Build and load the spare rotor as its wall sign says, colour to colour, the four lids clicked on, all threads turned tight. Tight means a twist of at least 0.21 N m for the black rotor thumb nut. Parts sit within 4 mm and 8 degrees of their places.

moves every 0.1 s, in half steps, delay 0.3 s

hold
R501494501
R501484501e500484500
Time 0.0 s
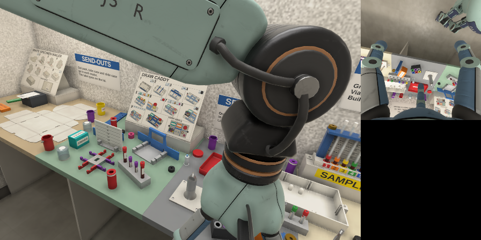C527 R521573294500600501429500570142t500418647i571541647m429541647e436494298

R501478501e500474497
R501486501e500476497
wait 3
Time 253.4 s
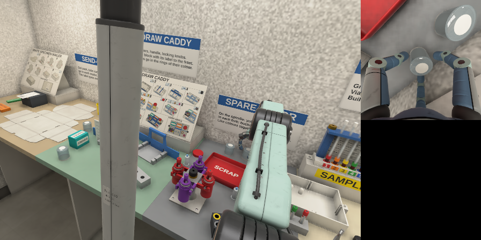C527 R602647466493599514517487598057t500463646i532518646m468518646e570567381

Rt500513493i481489490m518489490
Rt500520490i473484484m526485485
Ri475486486
Ri476486487m526487487
hold
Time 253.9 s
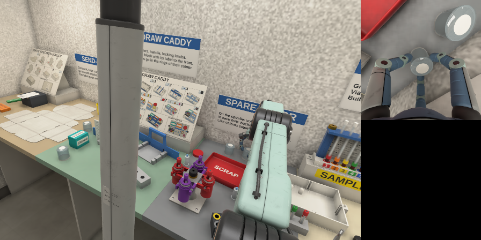C527 R602647466493599514517487598042t500471646i525514646m474514646e570567381

hold
R500484500502502499500
R500462500
R498430501505500497500
R499408498507500497500
R499392498507500497500
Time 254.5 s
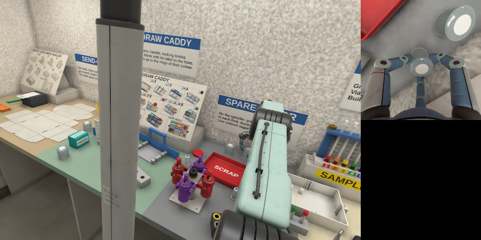C527 R602646466494599514518487598041t500472646i525514646m474513646e570566381

R498392496505500497500
R488392492505500497500
R475398483505500497500
R453412469504500498500
R434434453502500499500
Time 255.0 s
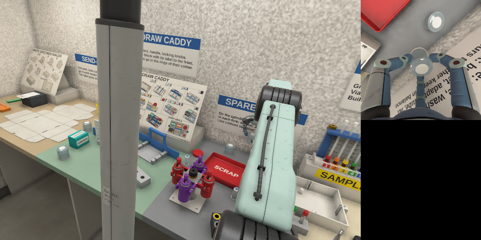C527 R602621466496598520518481597041t500472646i525514646m474513646e568547376

R419460445500500500500
R410480440496500502500
R408494439494500501500
R410500440m526488487
R410500438495500503500
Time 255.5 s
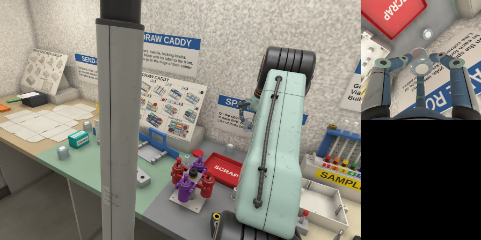C527 R588601457498597524518477596041t500472646i525514646m474514646e558521363

R410500438495500503500
R408500439494498501500
R408500439494498501500
R408498439495500503500
R410498438495500503500
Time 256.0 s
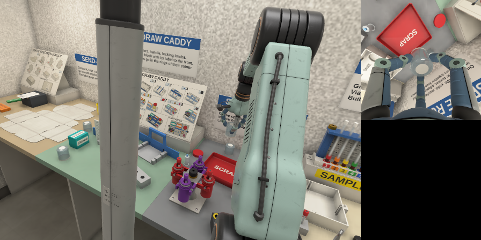C527 R563600440498598520518481596041t500472646i525514646m475514646e546506350

R410500438
R408500439495500503500
R408500439495500503500
R410502440495500503500
R413506441495500503500
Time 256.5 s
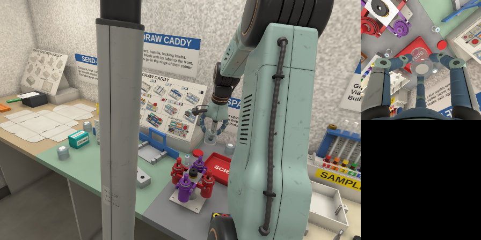C527 R538600424497599516518484597041t500472646i525514646m475514646e537497338

R419510445
R439516460496500502500
R465518477
R487512491
hold
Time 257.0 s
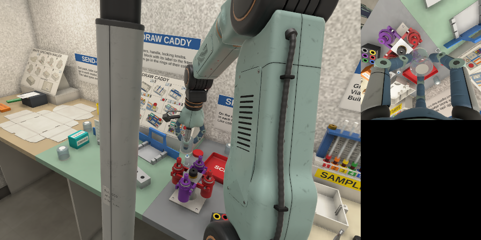C527 R514602408497599513518488598041t500472646i525514646m475514646e531493328

hold
R503512501
R502526499
R502542499
R502548499
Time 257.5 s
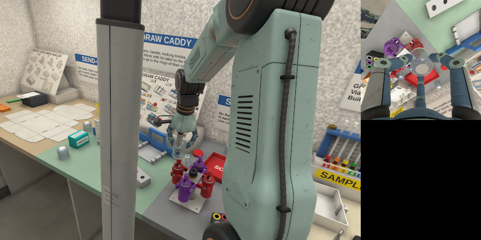C527 R509604405496599512518489598041t500472646i525514646m475514646e530493328

R500544500
R500534500
R501520497
hold
R500500500
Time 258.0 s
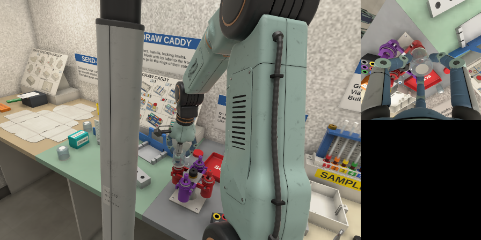C527 R509615405496599511518489598041t500472646i525514646m475514646e529496334

hold
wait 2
R500502500
R500506500
R500508500
R500510500
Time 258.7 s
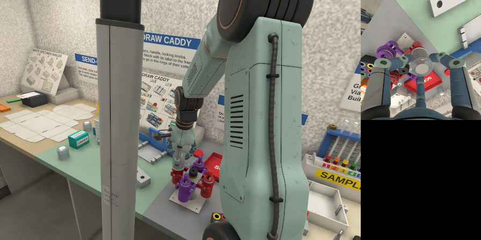C527 R509617405496599512518489598041t500472646i525514646m475514646e528496336

R500510500
R500510500
R500510500
R500514500
R500518500
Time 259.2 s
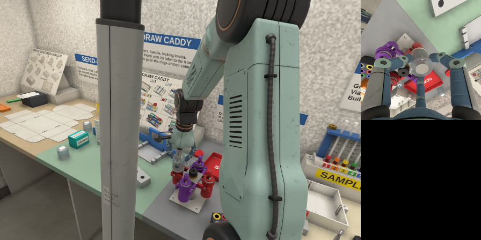C527 R509619404496599511518489598041t500472646i525514646m475514646e528497337

R500522500
R500524500497498499500m524486488
R500528500
R500530500
R499500503500500500500
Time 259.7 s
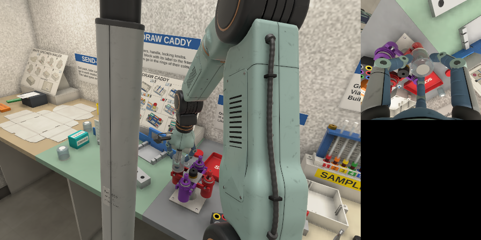C527 R509620404496599512518489598041t500473645i526514645m476515645e528497338

hold
hold
hold
hold
hold
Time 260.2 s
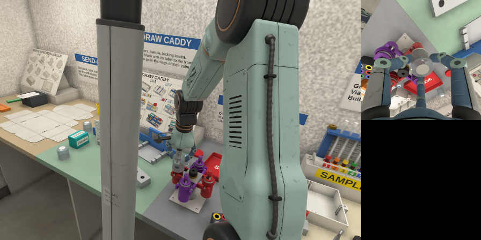C527 R509620405496599512518489598041t500473645i525515645m475515645e528497337

hold
R500500500
hold
hold
hold
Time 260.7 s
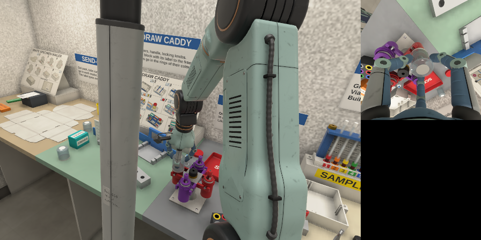C527 R509620404496599512517489598041t500473645i525515645m475515645e528497337

R500500500
hold
hold
hold
Rt500516493i479488490m522488490
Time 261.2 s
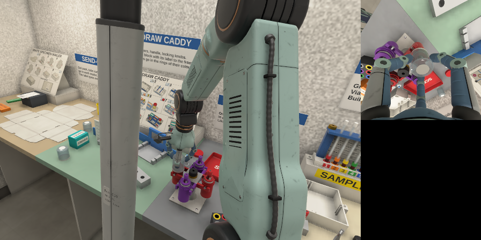C527 R510620404496599512517489598041t500473645i525515645m475515645e528497337

Rt500507498i491495497m509495497
Rt500499500i501500500m499500500
Rt500497500i502501500m498501500
Rt500496500i503502500m497502500
hold
Rm498501500
Rt500497500i502501500
Rt500496501i502501501m498501501
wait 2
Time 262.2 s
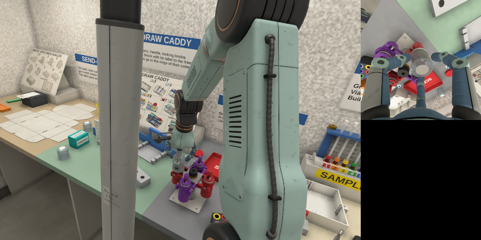C527 R509620404496599512517489598050t500468646i529517646m471517645e528497337

R503486501t500497500i502501500m498501500
R509468500497500499500m498501500
R533448500t500498500
R559438499497500499500
R585450498496500500500
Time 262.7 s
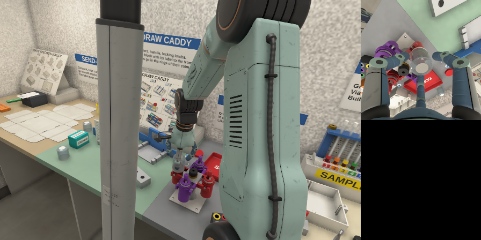C527 R510619404496599512517489598056t500464646i531518646m469518646e528497336

R603472498495500498500
R610490500494500496500
R612498499494500496500
R614500498
R611502497496500495500
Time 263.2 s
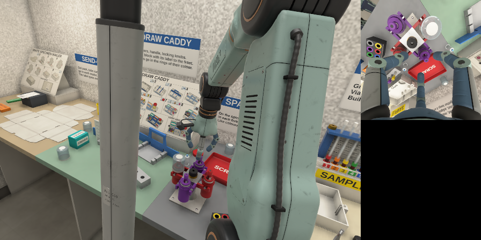C527 R530606404496600508517493598059t500462646i532519646m468519646e535493328

R611502497494500496500
R611502497494500496500
R614506498494500496500
R609514498
R598534498497500497500
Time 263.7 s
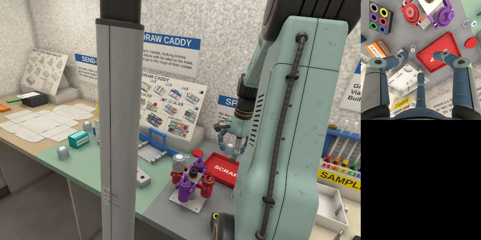C527 R560606403498600503517497599059t500462646i532519646m468519646e543495330

R583552499496500495500
R553554500
R522544499499500498500
R504524498
hold
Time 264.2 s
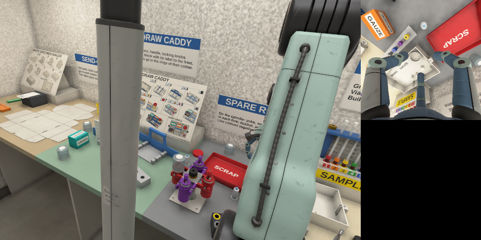C527 R586614402499600499517501599059t500462646i532519646m468519646e553500338

hold
hold
B500503500
B501509500
B501516500
B501522500
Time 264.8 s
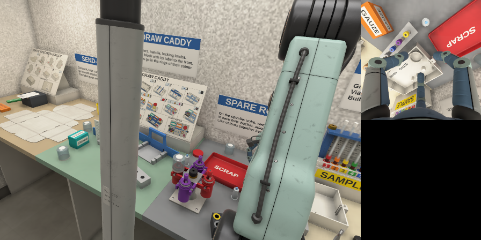C527 R588618402500600499517501599059t500462646i532519646m468519646e556502341

B501526499
B502530499
B502532500
B502534500
B502535499
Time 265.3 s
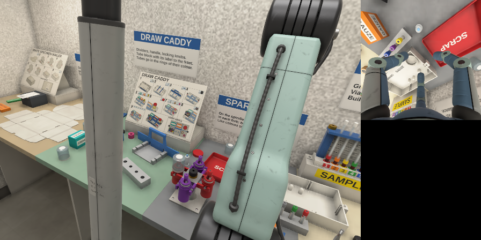C527 R580618406500600499517501599059t500462646i532519646m468519646e548502346

B502534499
B501532500
B501529500
B501525500
B501520500
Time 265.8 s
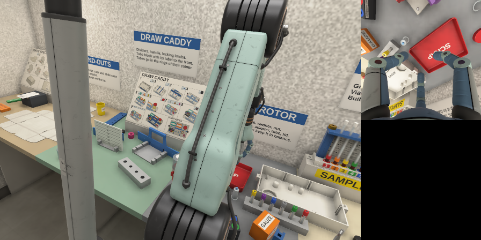C527 R564618416500600499517501599059t500462646i532519646m468519646e532502355

B501514500
B501508499
hold
hold
hold
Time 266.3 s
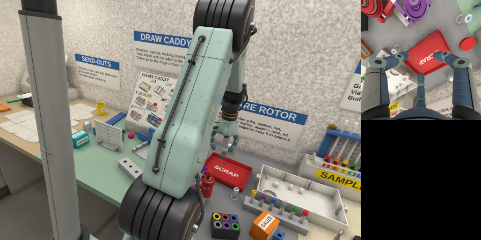C527 R553618422500600499517501599059t500462646i532519646m468519646e521502362

hold
hold
R506500513
R515500526
R526502550502500499500
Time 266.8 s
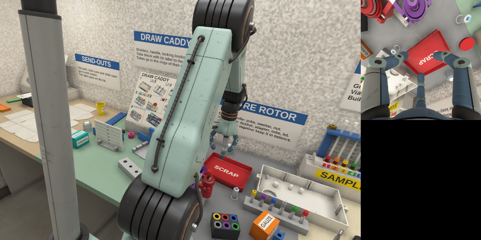C527 R553618422500600499517501599059t500462646i532519646m468519646e521502362

R536502572
R541502582504500498500
R545500587
R545500587504500498500
R545502587504500498500
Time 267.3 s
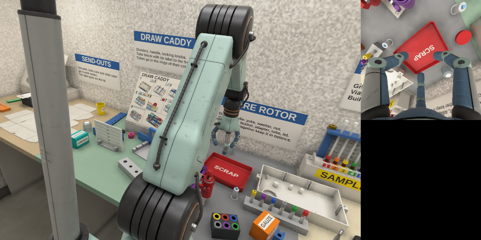C527 R557618430500600500517500599059t500462646i532519646m468519646e524508369

R544506588504500498500
R544512588504500498500
R541526582505500497500
R539544574
R528562555
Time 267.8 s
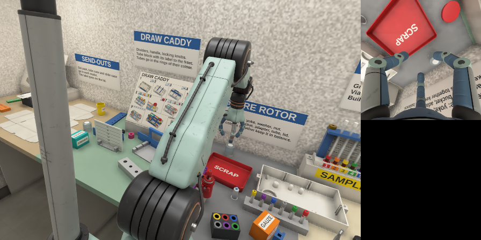C527 R571618456501600502517498599059t500462646i532519646m468519646e532525383

R520572537
R509558520
R503538507
R501518502
R500506500502500499500
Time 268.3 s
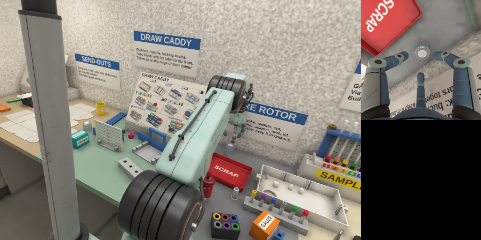C527 R580632473502600503517496598059t500462646i532519646m467519646e538551396

hold
hold
R498510501
R498522501
R498534501499498498500
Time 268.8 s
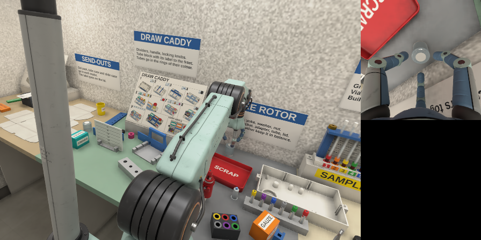C527 R580637474502600504517495598059t500462646i532519646m467519646e539554397

R498538501
R500534500
R499524498
R500510500
R500502500
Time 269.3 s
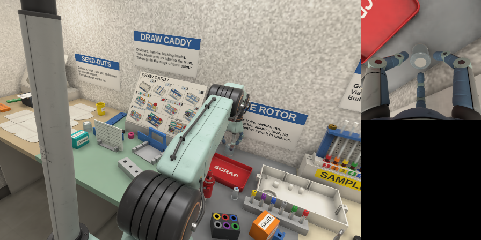C527 R580643474503600504516495599059t500462646i532519646m467519646e539557398

hold
Rt500505500i495497500m505497500
Rt500512500i490494500m510494500
Ri490494500m510494500
Rt500511500i490494500m510494500
Rt500504498i493496497m507496497
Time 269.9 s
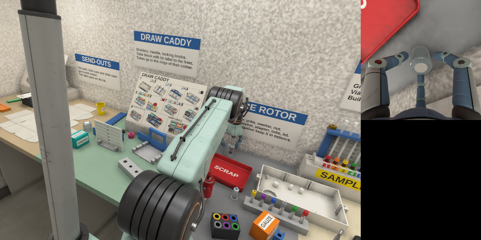C527 R580646474503600504516495599057t500463646i532518646m468518646e539559398

Rt500512494i483490491m517490491
Rt500520490i474485485m526485485
hold
hold
hold
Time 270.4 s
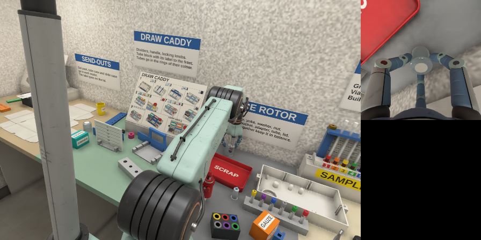C527 R580646474503600504516495599042t500471647i525514647m475514646e539559398

R500484500502500499500
R500464500
R500432500502500499500
R500410500504500498500
R499394498504500498500
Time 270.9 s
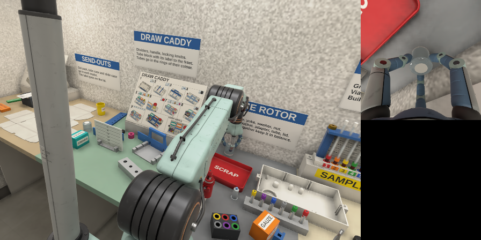C527 R580644474503600505516494599041t500472646i525514646m475514646e539557398

R500392496504500498500
R500394487504500498500
R501400473
R501412446502500499500
R501434422
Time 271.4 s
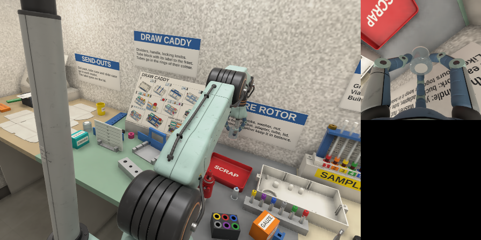C527 R580618473505600509516491598041t500472646i525514646m475514646e536543393

R499456403
R499480394497500504500
R500494392
R501498394495500503500
R500500392
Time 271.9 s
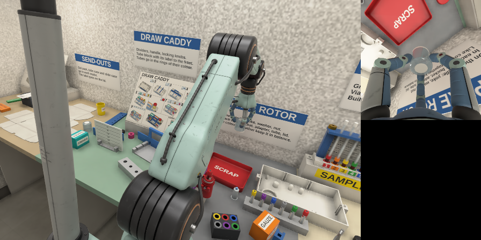C527 R580601457506599510516489598041t500472646i525514646m475514646e533520378

R500500392495500503500
R499500390
R500500392495500503500
R500500392
R501500394496500502500
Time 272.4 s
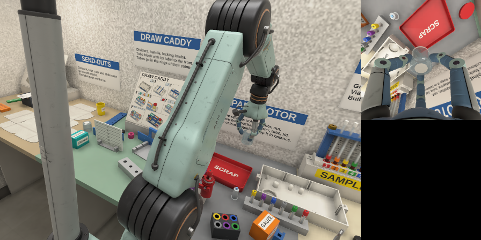C527 R579600425504600508516492598041t500472646i525514646m475514646e528504360

R500500392495500503500
R500500392
R501500394495500503500
R500500392
R501500394496500502500
